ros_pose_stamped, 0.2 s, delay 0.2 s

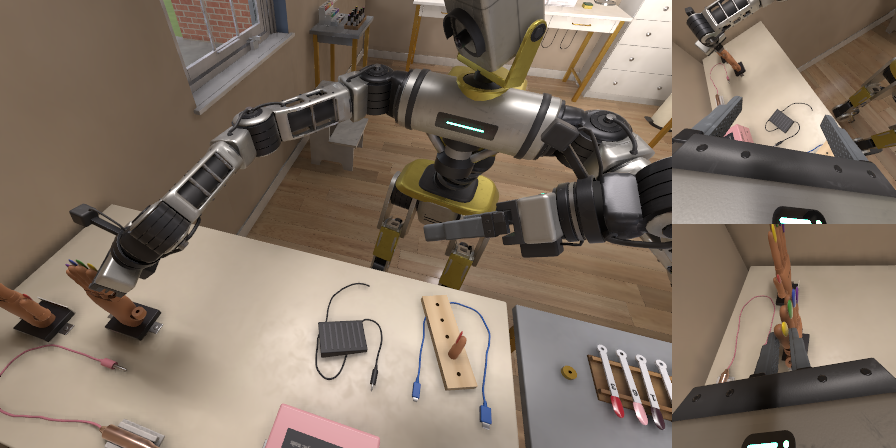R 666 -472 998, 39 -67 -64, -86 -52 2, 15. L 403 48 1161, -2 -78 -63, -82 37 -44, 110. Base. Camera 725 33 1471, -59 -31 -74, -47 88 1
right_pose: {position: {x: 0.6664, y: -0.4717, z: 0.9984}, orientation: {x: 0.791, y: -0.440, z: 0.365, w: 0.218}}
right_gripper: {position: 0.0155}
left_pose: {position: {x: 0.4026, y: 0.0483, z: 1.1607}, orientation: {x: 0.415, y: -0.800, z: 0.380, w: 0.208}}
left_gripper: {position: 0.1100}
base: {forward: 0.0000, left: 0.0000, turn_left: 0.000}

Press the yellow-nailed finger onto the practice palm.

right_pose: {position: {x: 0.6662, y: -0.4720, z: 0.9842}, orientation: {x: 0.791, y: -0.440, z: 0.364, w: 0.217}}
right_gripper: {position: 0.0000}
left_pose: {position: {x: 0.4026, y: 0.0483, z: 1.1611}, orientation: {x: 0.415, y: -0.800, z: 0.380, w: 0.208}}
base: {forward: 0.0000, left: 0.0001, turn_left: 0.000}
